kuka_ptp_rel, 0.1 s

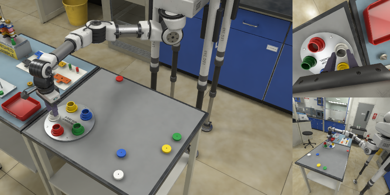R joints 52 96 -87 62 -86 95 -159, 848 -230 55, 1 -1 -100, -19 -98 1, 33. Torso joints 521. Base. Camera 1393 579 972, -62 -39 -69, -53 85 0

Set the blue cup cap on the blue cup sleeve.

PTP_REL {A1 -0.10, A2 0.25, A3 0.15, A4 0.42, A5 0.19, A6 0.23, A7 0.56}
